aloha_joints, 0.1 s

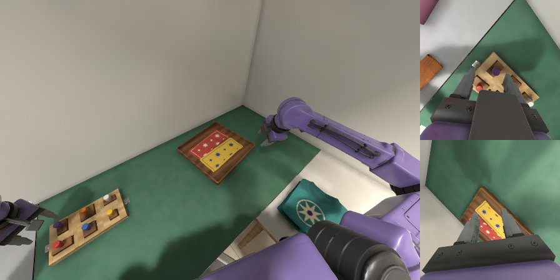R joints 129 92 62 125 -71 -97 -14, 466 -385 184, 41 -5 -91, -89 20 -41, 49. L joints 88 96 90 120 -69 -103 108, 409 462 99, 11 14 -98, 79 -61 0, 65. Torso joints 682. Base. Camera 127 -26 620, 66 -22 -72, -32 -95 0
[1.537, 1.682, 1.563, 2.087, -1.202, -1.795, 1.892, 0.69, 2.251, 1.602, 1.079, 2.188, -1.234, -1.698, -0.242, 0.52, 0.682, 0.000, 0.000, 0.000]

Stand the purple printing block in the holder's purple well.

[1.542, 1.887, 1.702, 2.178, -1.044, -1.934, 1.829, 0.80, 2.266, 1.602, 1.068, 2.188, -1.231, -1.701, -0.241, 0.52, 0.681, 0.000, 0.000, 0.000]
